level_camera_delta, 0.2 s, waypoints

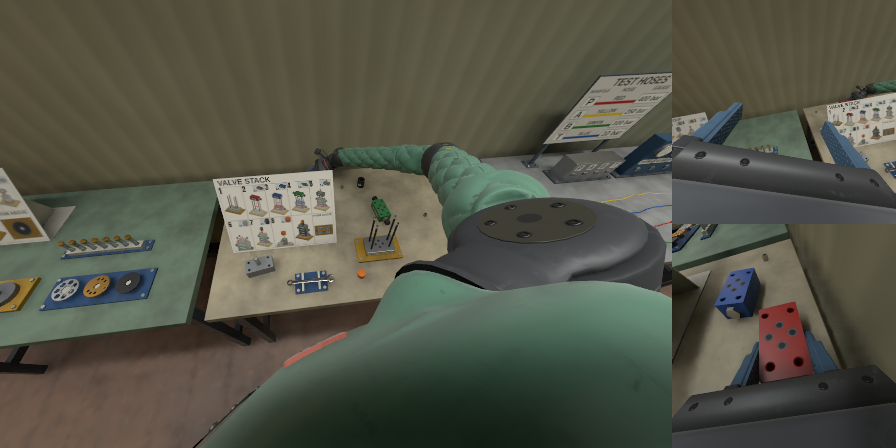R -147 789 856, -83 54 -11, -13 0 99, 54. L -635 210 183, -3 30 95, 94 34 -7, 110. Base. Head -35 54. Camera 810, 0 81 58, 100 0 0

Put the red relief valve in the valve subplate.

R502487499500500500490 L500500500500500500500 B500500500
